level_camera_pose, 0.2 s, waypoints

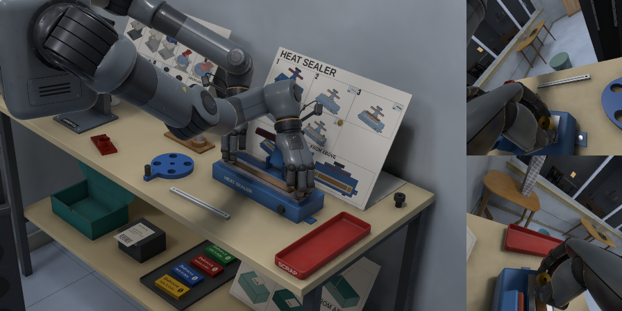R 177 928 1464, 0 100 -1, 25 -1 -97, 16, tips 17 30 123, 25 63 124, 6 62 124, -13 40 61. L 11 928 1627, 1 100 0, 5 0 100, 16, tips 16 -31 123, 25 -65 124, 6 -62 123, -13 -40 61. Base. Camera 1001, 1 50 87, 100 -2 0
R544732616500600499525499403016t500500500i500500500m500500500r500500500 L503732657501600500505500600016t500500500i500500500m500500500r500500500 B500500500

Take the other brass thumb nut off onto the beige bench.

R544732616500600499559499419001t502518494i499493498m500492497r500500498 L502732657501600501468500595001t502482494i499511497m500506497r500500498
